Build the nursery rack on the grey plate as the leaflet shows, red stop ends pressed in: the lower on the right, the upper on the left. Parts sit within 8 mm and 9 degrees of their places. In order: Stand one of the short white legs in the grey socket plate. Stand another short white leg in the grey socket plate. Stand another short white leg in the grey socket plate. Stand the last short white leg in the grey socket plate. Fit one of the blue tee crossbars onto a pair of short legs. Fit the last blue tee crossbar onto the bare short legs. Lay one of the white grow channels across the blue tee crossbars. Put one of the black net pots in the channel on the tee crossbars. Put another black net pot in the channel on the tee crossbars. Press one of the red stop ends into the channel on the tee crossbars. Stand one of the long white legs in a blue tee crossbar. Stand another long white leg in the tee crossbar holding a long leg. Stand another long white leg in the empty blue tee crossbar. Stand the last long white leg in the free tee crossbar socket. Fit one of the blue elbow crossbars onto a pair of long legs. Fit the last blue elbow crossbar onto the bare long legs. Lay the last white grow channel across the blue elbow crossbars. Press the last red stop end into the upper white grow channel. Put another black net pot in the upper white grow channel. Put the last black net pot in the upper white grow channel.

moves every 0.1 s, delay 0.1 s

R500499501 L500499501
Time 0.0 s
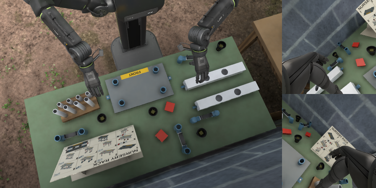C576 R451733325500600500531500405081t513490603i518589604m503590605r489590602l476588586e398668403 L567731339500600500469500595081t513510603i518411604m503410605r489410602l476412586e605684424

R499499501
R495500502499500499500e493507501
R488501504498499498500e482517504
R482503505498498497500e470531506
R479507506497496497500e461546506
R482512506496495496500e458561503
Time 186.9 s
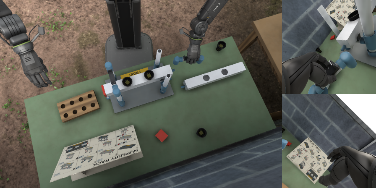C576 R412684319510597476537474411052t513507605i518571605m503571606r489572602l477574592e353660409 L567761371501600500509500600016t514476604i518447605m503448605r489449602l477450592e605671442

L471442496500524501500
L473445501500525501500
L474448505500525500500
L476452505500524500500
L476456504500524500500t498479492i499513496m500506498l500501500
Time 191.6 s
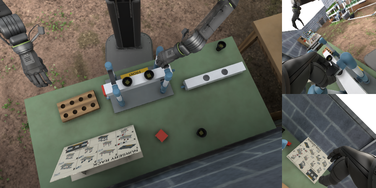C576 R412684319510597476537474411052t513507605i518571605m503571606r489572602l477574592e353660409 L529726353497600500598503518018t513478604i517447606m503448606r490449602l476450592e598671413

L500489501t499501500i500497500m500497500r500497500l500497500
L501481502500499500500t499502500i500497500m500497500r500496500l500497500
L502474503500493500500t499508500i500492500m500491500r500490500l500489500
L504470505500487500500t500512500i500488500m500486500r500488500l500483500e506487512
L509469509500481500500t500516500i500484500m500483500r500486501l499480500
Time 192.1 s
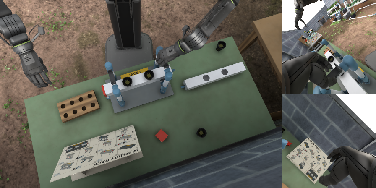C576 R412684319510597476537474411052t513507605i518571605m503571606r489572602l477574592e353660409 L530720353497600500598503522030t513483605i517440606m503441606r490441602l476442592e598669414

L515472514500478500500t500517500i501483500m500482500r500483500l500481498
L521478519500477500500t500518499i501482499m500482499r500482500l501484495
L525484522501477500500t500514499i501486499m500485499r500483499l501489495
L528489525501477500500i500491499r500488499l501493496
L530494526501476500500l500495497
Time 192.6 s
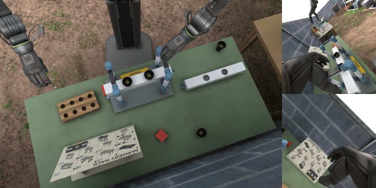C576 R412684319510597476537474411052t513507605i518571605m503571606r489572602l477574592e353660409 L537710359498600499586502551081t513508604i518414605m503414605r489415602l477418589e603665427

L532499526500476500500
L534502526500476500500
L537506524501477499500
L539510522501477499500
L541514517501477499500
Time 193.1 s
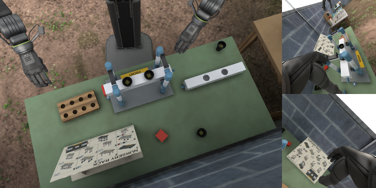C576 R412684319510597476537474411052t513507605i518571605m503571606r489572602l477574592e353660409 L551711369498600499563502577081t513509604i518412605m503412605r489411602l477416588e605665449

L543518513500476499500e494501536
Re500502499 L545522508501476499500e494502528
L546526503500476500500e496501520
L547530498500477500500e498500510
L548534495500477499500e500500501
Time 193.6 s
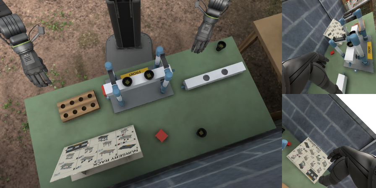C576 R412684319510597476537474411052t513507605i518571605m503571606r489572602l477574592e353661408 L570719373498600499533501594081t513509604i518412605m503412605r489411602l477416588e603665464

Re500500499 L549537491501477499500e502502493
L550539487500477499500e503502486
L550540484500478499500e504504478
L549542481500480499500
L547543479500482499500
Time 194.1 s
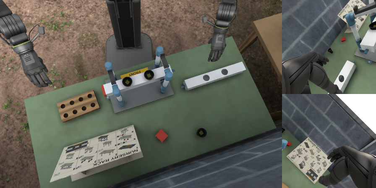C576 R412684319510597476537474411052t513507605i518571605m503571606r489572602l477574592e353661408 L591735368499600500501500600081t513509604i518412605m503412605r489411602l477416588e603666462

L544546478500483499500
L539548480500485499500
L534551482500487498500
L527555486500489498500
L522558488500491499500
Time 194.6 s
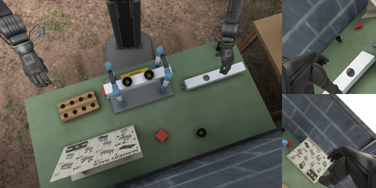C576 R412684319510597476537474411052t513507605i518571605m503571606r489572602l477574592e353661408 L608756359499600500478500598081t513509604i518412605m503412605r489411602l477416588e605668446

L514559492499493499500
L508558495499495499500
L502549498
L499538499500498500500
L498523500
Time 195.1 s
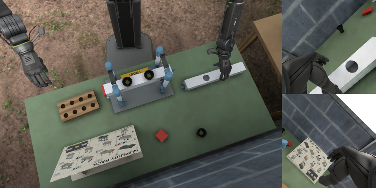C576 R412684319510597476537474411052t513507605i518571605m503571606r489572602l477574592e353661409 L613779356500600500470500595081t513509604i518412605m503412605r489411602l477416588e602678429

hold
hold
hold
hold
hold
L498505501
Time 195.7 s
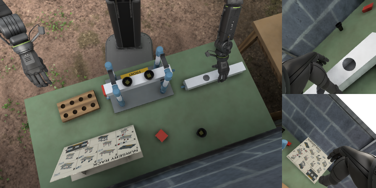C576 R412684319510597476537474411052t513507605i518571605m503571606r489572602l477574592e353661409 L613783356500600500469500595081t513509604i518412605m503412605r489411602l477416588e601682427

L498511502
L498517502
L499520502
L499522501
L500521501
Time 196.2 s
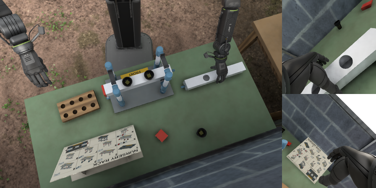C576 R412684319510597476537474411052t513507605i518571605m503571606r489572602l477574592e353661409 L613789357500600500469500595081t513509604i518412605m503412605r489411602l477416588e599687426

L500515501
hold
L499502501
hold
hold
hold
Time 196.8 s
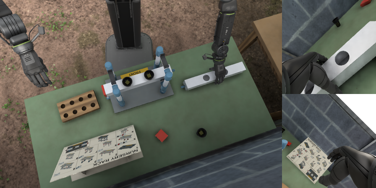C576 R412684319510597476537474411052t513507605i518571605m503571606r489572602l477574592e353661409 L613794357500600500469500595081t513509604i518412605m503412605r489411602l477416588e597692425

L500500501t500492501i500505501m500506501r500507500l499506503
L500501501t500486501i500511501m500512501r500512500l499511504
Lt500487500i500512500m500512500r500513500l500512503
Lt500490500i500510500m500511500r500513500l500511501
Lt500490500i500509500m500511500r500512500l500501500
Lt500498500i500505500m500505500r500505500l500497500
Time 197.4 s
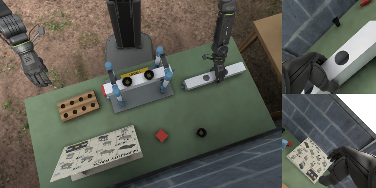C576 R412684319510597476537474411052t513507605i518571605m503571606r489572602l477574592e353661409 L613794356500600500469500595058t513495605i518425606m503425605r490426602l477429592e597692425

Lt500499500r500500501
Lt500487499i500503500m501502499r500501500l500501500
Lt501473496i500509499m501506498r500503500l500502500
L499497501t502463492i500515498m500509498r500504499
L499488500t502466492m500510498r500505499l500502500
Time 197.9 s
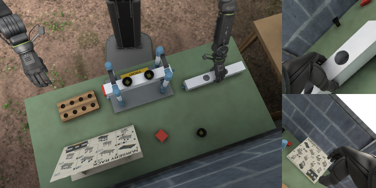C576 R412684319510597476537474411052t513507605i518571605m503571606r489572602l477574592e353661409 L613794357500600500469500595051t513492604i518429605m503429605r489429602l477428592e597692425

L498477499t502466492i500518498m500512498
L495461495l500502500
L489449490r501506500l500502500
L482443483t500466491e510460501
L475443477e506466497
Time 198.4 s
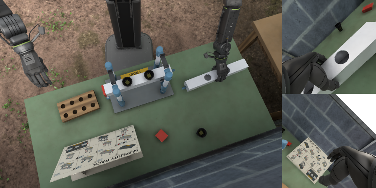C576 R412684319510597476537474411052t513507605i518571605m503571606r489572602l477574592e353661409 L611781354500600500469500595050t514492605i518429605m503429605r489430602l477430592e600684426

L470445471
L466448466
L463450464
L462452463
L460453464
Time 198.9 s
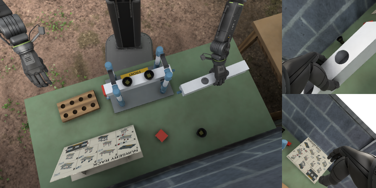C576 R412684319510597476537474411052t513507605i518571605m503571606r489572602l477574592e353660409 L598760341500600500469500595050t514492605i518429605m503429605r490430602l477430592e602673424

L458454465500501500500e493487475
L454455468
L452456471t499466491l501502500
L449457474
L447458476
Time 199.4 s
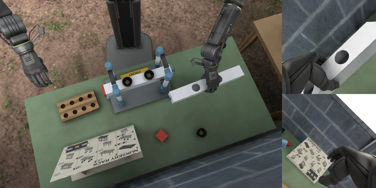C576 R412684319510597476537474411052t513507605i518571605m503571606r489572602l477574592e353661409 L580742326500600500470500595050t514492605i518429605m503429605r490430602l477430591e599668415

L445460477
L444461479
L444461480499501500500e478485466
L443462481t498466491e475484465
L444463484e473483466
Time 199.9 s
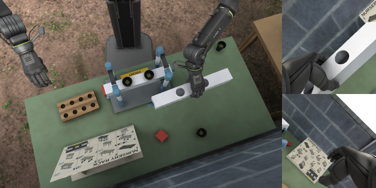C576 R412684319510597476537474411052t513507605i518571605m503571606r489572602l477574592e353661409 L557726317500600500470500595050t514492605i518429605m503429605r490430602l478430591e592663402

L444464488e472484468
L444467495500501501500e473485472
L445470503e475487476
L444474514e476482480
L444476523e474470483
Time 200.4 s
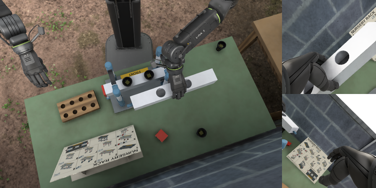C576 R412684319510597476537474411052t513507605i518571605m503571606r489572602l477574592e353661409 L533713313500600500471500596050t513492605i518429605m503429605r490430602l478430591e582657390

L446481532e472459487
L448484539e470453491
L451487545e468455493
L452489547e465455495
L457492545e462458496
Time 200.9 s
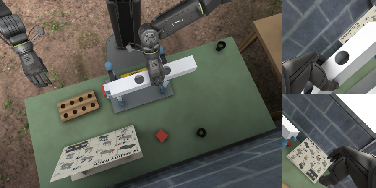C576 R412684319510597476537474411052t513507605i518571605m503571606r489572602l477574592e353661409 L511706327500600499471501596050t513492605i518429606m503429605r490430602l478430591e570641385

L463495540501501500500l499503501e464466497
L473501529e473481496
L483507519e482495494
L492507510l500501500e491501495
hold
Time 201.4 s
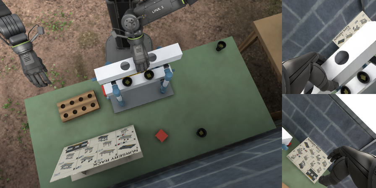C576 R411685319510597476537474411052t513507605i518571605m503571606r489572602l477574592e353661409 L498706340500600500472500596050t513492605i518429606m503429605r490430602l477430592e558629383

hold
L501499502
hold
hold
hold
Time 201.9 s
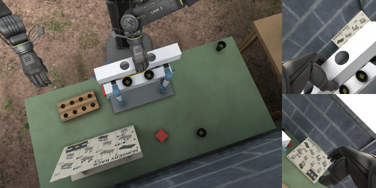C576 R412684319510597476537474411052t513507605i518571605m503571606r489572602l477574592e353661409 L497707341500600500472500596050t513492605i518429606m503429605r490430602l477430591e557629383

hold
L503498501
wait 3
L501499502
hold
hold
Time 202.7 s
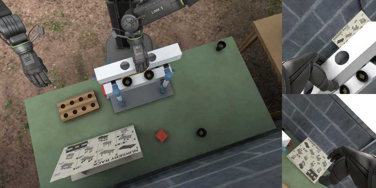C576 R412684319510597476537474411052t513507605i518571605m503571606r489572602l477574592e353661409 L498707341500600500472500596050t513492605i518429606m503429605r490430602l477430591e557629383

L501501501499500501500
L501503501499500502500
L502506501
L502508501
L501510501
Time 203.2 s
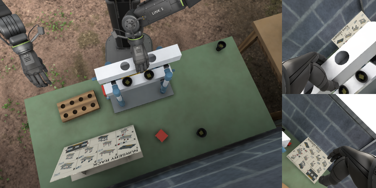C576 R412684319510597476537474411052t513507605i518571605m503571606r489572602l477574592e353661409 L498708341498600500472500596050t513492605i518429606m503429605r490430602l477430591e558630383

L501510501
L501510501
L501510501t501465491l501502500
L501511502
L501511502
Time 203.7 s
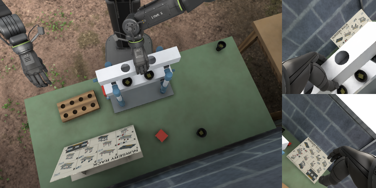C576 R412685319510597476537474411052t513507605i518571605m503571606r489572602l477574592e353661409 L498713341498600500472500596050t513492605i518429606m503429605r490430602l477430591e557633381

L501508502
hold
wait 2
Lt500473495i499513499m501508499r500504500
L501497501t500491500i500504500m500503500r500501500l500501500
L501489501t500501500i500499500m500499500r500499500l500499500e500492504
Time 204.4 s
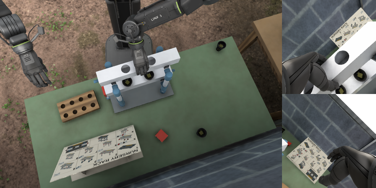C576 R412684319510597476537474411052t513507605i518571605m503571606r489572602l477574592e353661409 L498716341498600500472500596050t513492605i518429606m503429605r490429602l478430591e557636380

L501479501t500501500m500499500r500499500l500498500e502486507
L503468500500498500500t500501500i500498500m500498500r500498500l500497500e505482511
L507462498500497501500t500501500i500498500m500497500r500497500l500497500e508482514
L517467492500495501500t500505499i500494500m500494500r500494500l501497500
L529475485500494501500t500510499i500489500m500490500r500489500l500494499
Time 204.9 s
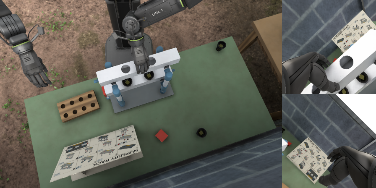C576 R411685319510597476537474411052t513507605i518571605m503571606r489572602l477574592e353661409 L498708340498600500470500595056t513495605i518427606m503427605r490427602l477427591e558630383

L542485475499491501500t500513499i500486499m500486500r500485500l500491497
L551492467499489501500t500511499r500491500l499489495
L555499465499488501500m500494500r500495500l499492496e522509509
L555506467499488501500t500502500
L549515475498488500500i500501500
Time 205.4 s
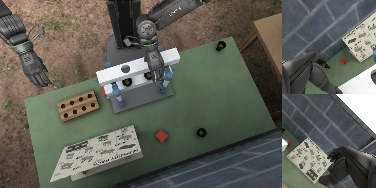C576 R412684319510597476537474411052t513507605i518571605m503571606r489572602l477574592e353661409 L514701330496600499459499591081t513509603i518412604m503412606r489413603l477415587e568631389

L540525483498489500500
L528538491498488500500
L518547495499488501500e497523487
L510545498499489501500e493521485
L505537500499492500500e492517487
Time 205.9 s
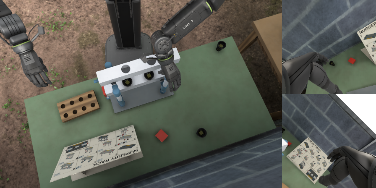C576 R412684319510597476537474411052t513507605i518571605m503571606r489572602l477574592e353661409 L530713322496600497444500583081t513510604i518413605m503411606r489412603l477414587e572638388

L502522501499495500500
hold
hold
hold
hold
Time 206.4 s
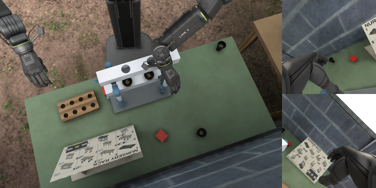C576 R412684319510597476537474411052t513507605i518571605m503571606r489572602l477574592e353661409 L531722321495600496437501578081t513510604i518413604m503411606r489412603l477414587e570643385

hold
B502500498
B509501493
L500500501 B520503486
B530504479
B538505473
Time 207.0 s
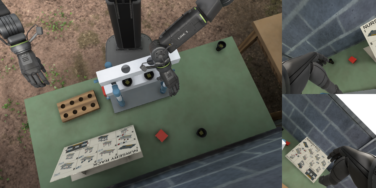C576 R409684318510596475535473410052t513507605i518571605m503571606r489572602l477574592e353661407 L529722318495600495439501579081t513510604i518413604m503411606r489412603l477414587e569643379

B545505468
B549505465
B551505463
B550506463
B548506465
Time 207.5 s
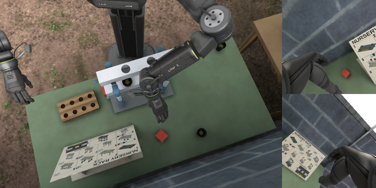C576 R396685301507597475525474407052t513507605i518571605m503571606r489572602l477574592e350661398 L514723287495600496449500586081t513510604i518413604m503411606r489412603l477414587e562643344

B543505469
B536504474
B527503481
B517502488
hold
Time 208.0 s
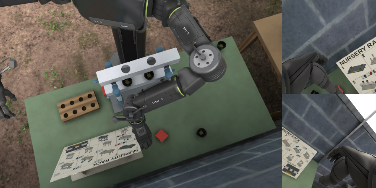C576 R382685288504597475514474404052t513507605i518571605m503571606r489572602l477574592e347661391 L499723262495600497458500591081t513510604i518413604m503411606r489412603l477414587e553643314

hold
hold
hold
hold
hold
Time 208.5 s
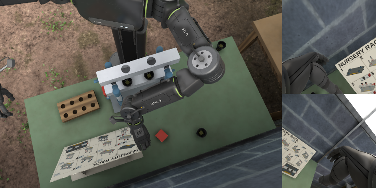C576 R382684290504596474514474405052t513507605i518571605m503571606r489572602l477574592e347661391 L497722262494600497459501591081t513510604i518413604m503411606r489412603l477414587e552643312

hold
hold
hold
hold
hold
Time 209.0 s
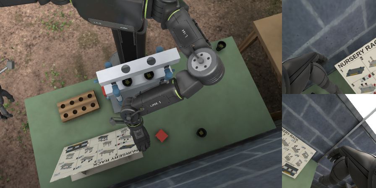C576 R381684289504597474514474404052t513507605i518571605m503571606r489572602l477574592e347661390 L497722261494600497459501591081t513510604i518413604m503411606r489412603l477414587e551643312

hold
L506508501t500499500m500501499
L512517503
L518532505500499500500m500501500e512525498
L522545505500498501500e513536497
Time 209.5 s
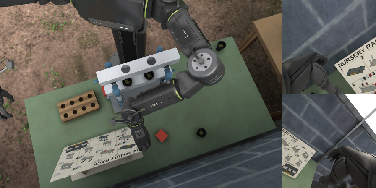C576 R381685288504597474514474404052t513507605i518571605m503571606r489572602l477574592e347661390 L499725261495600497459501591081t513509604i518413604m503412605r489412603l477414587e552644312

L526556505500496501500e516548498
L529561505499495501500e515549500
Re500501498 L531562506499493501500e515552503
L532562507499492501500e512549505
L533562508499491501500e510548507
